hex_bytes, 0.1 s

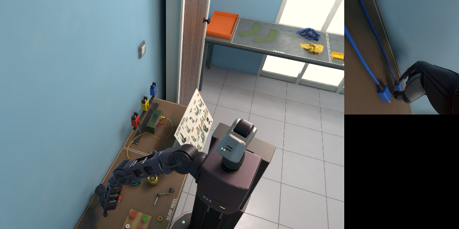R -361 1361 629, 13 79 60, -91 -14 38, 14, tips 10 21 104, 13 59 106, 5 37 62, -8 34 55, -18 33 50. Base. Camera 1373, 1 74 67, 100 -2 0

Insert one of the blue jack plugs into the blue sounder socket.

800800800800800800E038068477FC8037B27FF800800800800800800800800800800800800
